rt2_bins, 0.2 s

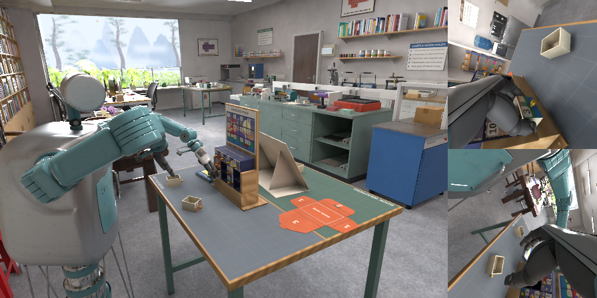R 359 59 229, 40 15 -91, -35 94 0, 68, tips 15 5 125, 21 88 125, 4 88 126. L 551 296 99, 41 13 -90, -33 94 -2, 48, tips 14 -15 124, 21 -77 125, 4 -78 125. Base. Camera 436 -971 628, 13 94 -30, 99 -15 -3

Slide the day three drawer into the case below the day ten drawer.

0 128 128 128 128 128 128 73 128 128 128 128 128 128 128 128 128 133 129 129 129 127 129 166 129 128 128 128 128 128 128 128 128 128 128 128
